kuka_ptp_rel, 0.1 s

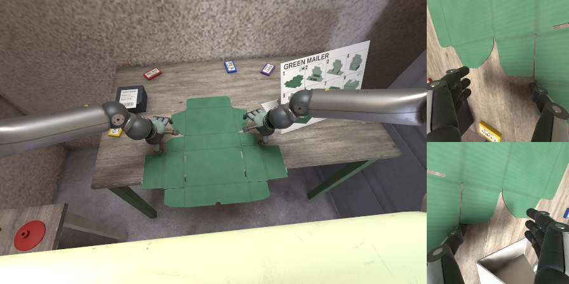R joints 75 49 -110 98 -34 -27 110, 595 -234 849, 45 11 -89, 84 28 46, 107, tips 0 -67 144, 23 58 147, 0 58 147, -23 58 147. L joints 69 40 -100 96 -41 -33 118, 597 155 849, 45 -13 -88, -86 20 -47, 106, tips 0 65 144, 23 -58 146, 0 -58 147, -23 -58 147. Torso joints 827. Base. Head -6 58. Camera 125 -8 1538, 52 -5 -85, -10 -100 0

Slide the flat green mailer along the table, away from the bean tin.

R: PTP_REL {A1 0.22, A2 0.23, A3 -1.88, A4 2.97, A5 2.57, A6 -2.88, A7 -5.96}
R: GRIP(113.0)
R: SET_thumb({thumb_x 0.0, thumb_y 2.8, thumb_z 1.1})
L: PTP_REL {A1 -1.58, A2 2.64, A3 0.80, A4 -1.46, A5 5.86, A6 5.83, A7 -1.34}
L: GRIP(109.1)
L: SET_thumb({thumb_x 0.0, thumb_y -3.6, thumb_z 0.7})
